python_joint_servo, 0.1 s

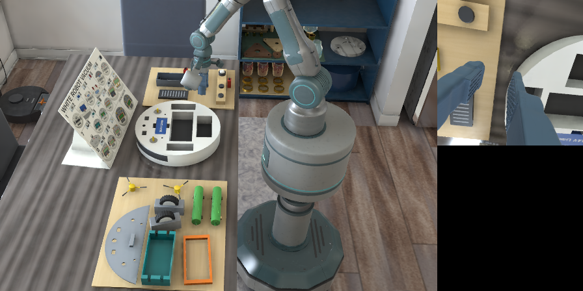R joints 29 26 121 1 34 -21, 412 -214 871, 1 2 -100, 16 99 2, 35. Torso joints 129. Base. Camera 337 1475 2103, 0 -74 -67, -100 -2 2
arm.servo_j([0.501, 0.453, 2.110, 0.022, 0.588, -0.362])
arm.gripper.move(0.035)
torso.move(0.129)
base.move(0.000, 0.000, 0.000)

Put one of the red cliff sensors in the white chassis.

arm.servo_j([0.647, 0.458, 2.109, -0.016, 0.585, -0.494])
